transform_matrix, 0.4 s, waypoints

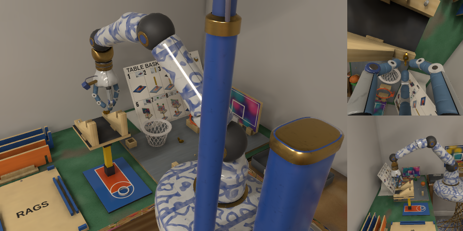R 569 136 1042, -1 -1 -100, 99 -16 0, 21, tips 0 -19 146, 15 10 146, -16 9 146. Base. Camera -461 493 1657, 72 -45 -53, -52 -85 1
matrix: 0.155 0.988 -0.006 0.569 0.988 -0.155 -0.007 0.136 -0.008 -0.005 -1.000 1.042; gripper: 0.021; thumb: 0.000 -0.019 0.146; index: 0.015 0.010 0.146; middle: -0.016 0.009 0.146
base: 0.000 0.000 0.000

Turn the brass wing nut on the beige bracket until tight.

matrix: -0.724 0.689 -0.006 0.575 0.689 0.724 -0.009 0.142 -0.002 -0.011 -1.000 1.041; index: 0.015 0.009 0.146; middle: -0.016 0.009 0.147
base: 0.001 0.000 0.000
